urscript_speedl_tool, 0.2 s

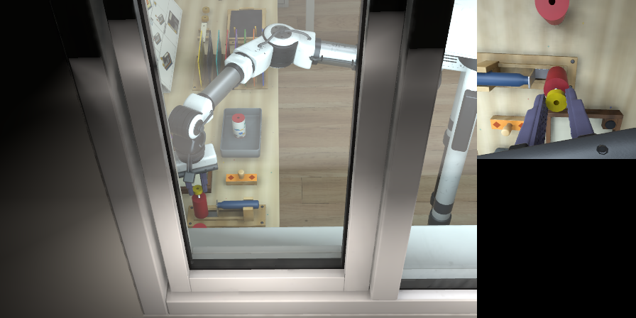R -180 1316 1141, 2 100 0, -97 1 -24, 24. Base. Camera 1433, -4 73 68, 100 6 0

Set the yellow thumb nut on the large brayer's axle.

speedl(in_tool([-0.001, 0.000, 0.040, 0.00, 0.00, 0.00]), a=5)
rq_move(253)
set_base([0.000, 0.000, 0.00])
